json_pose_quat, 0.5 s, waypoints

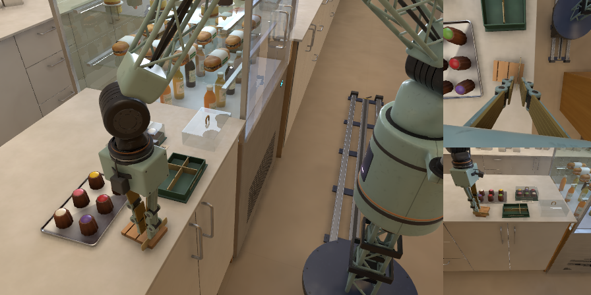R 650 548 66, 0 -1 -100, -99 14 0, 18. Base. Camera 282 1014 748, 27 -74 -61, -94 -35 1
{"arm": {"position": [0.650, 0.548, 0.066], "rotation": [0.003, 0.655, -0.755, 0.003], "gripper": 0.018}, "base": [0.000, 0.000, 0.000]}

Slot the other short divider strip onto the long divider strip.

{"arm": {"position": [0.649, 0.551, 0.042], "rotation": [-0.003, 0.662, -0.750, 0.000]}}
